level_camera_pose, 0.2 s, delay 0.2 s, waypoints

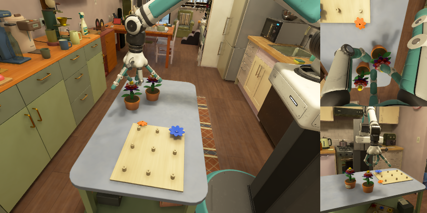R -94 368 722, -3 100 2, -48 -4 88, 33, tips 0 -24 132, 113 -37 129, 15 20 133, -14 20 133, -113 -37 129. Base. Camera 546, 4 57 82, 100 -6 0
R476592431497600502452496588033t500500500i500500500m500500500r500500500l500500500 B500500500

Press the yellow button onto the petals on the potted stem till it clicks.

R484605414497600502452496588034t500501500i500500501m501500500r500499500l501500501 B499500500
